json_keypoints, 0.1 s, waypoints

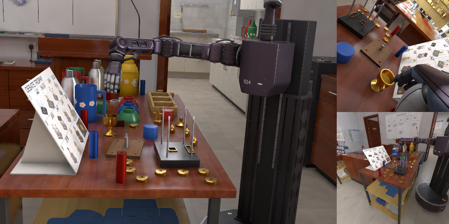R 506 -422 925, 0 0 -100, 75 66 0, 81, tips 13 -10 103, 18 89 104, 3 90 105, -11 90 102, -24 88 86. Base. Camera 1580 893 1245, -71 -67 -23, -69 72 5
{"arm": {"points": [505.7, -421.9, 1045.0, 468.2, -455.3, 924.9, 544.2, -389.3, 925.0], "thumb": [12.6, -10.4, 103.3], "index": [17.7, 89.1, 104.2], "middle": [3.3, 89.7, 105.3], "ring": [-10.5, 90.0, 102.1], "little": [-23.7, 87.9, 85.7]}, "base": [0.0, 0.0, 0.000]}

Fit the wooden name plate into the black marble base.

{"arm": {"points": [499.6, -431.1, 1042.3, 461.9, -464.3, 922.3, 537.7, -398.2, 922.3], "thumb": [12.5, -10.3, 103.3], "index": [17.8, 89.0, 104.3], "middle": [3.3, 89.6, 105.3], "ring": [-10.6, 89.9, 102.2], "little": [-23.7, 87.8, 85.8]}, "base": [0.1, -0.1, 0.001]}
